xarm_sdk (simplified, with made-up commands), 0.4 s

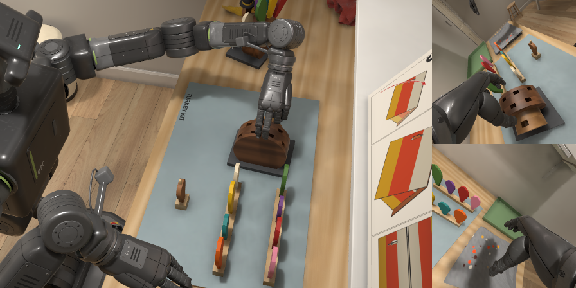R 466 -303 290, 0 0 -100, 100 0 0, 96, tips 15 -12 123, 21 106 124, 4 106 125, -13 107 122, -28 104 102. L 608 200 176, 0 0 -100, 4 100 0, 79, tips 15 0 124, 24 -94 125, 6 -94 125, -10 -40 66, -22 -39 60. Base. Camera 634 -600 1073, -12 61 -78, 98 19 0
right.set_servo_cartesian([465.8, -302.8, 289.6, -179.8, -0.1, 90.0])
right.set_gripper_position(850)
right.move_thumb(15.0, -12.0, 123.1)
right.move_index(21.1, 105.6, 124.2)
right.move_middle(4.0, 106.3, 125.3)
right.move_ring(-12.5, 106.7, 121.6)
right.move_little(-28.1, 104.4, 102.2)
left.set_servo_cartesian([608.3, 200.3, 175.8, -179.8, -0.1, 177.6])
left.set_gripper_position(703)
left.move_thumb(15.2, 0.3, 124.3)
left.move_index(23.9, -94.4, 125.4)
left.move_middle(5.8, -93.8, 125.3)
left.move_ring(-9.9, -40.1, 66.1)
left.move_little(-21.5, -38.8, 59.8)
base.move(0.0, 0.0, 0.0)

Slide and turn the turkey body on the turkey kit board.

right.set_servo_cartesian([465.7, -302.9, 289.6, -179.8, -0.1, 90.0])
left.set_servo_cartesian([608.2, 200.7, 165.8, -179.9, 0.0, 175.6])
left.move_thumb(15.3, 0.6, 124.3)
left.move_index(23.9, -93.9, 125.2)
left.move_middle(5.8, -94.0, 125.3)
left.move_ring(-10.0, -39.9, 66.6)
left.move_little(-21.1, -38.8, 59.1)
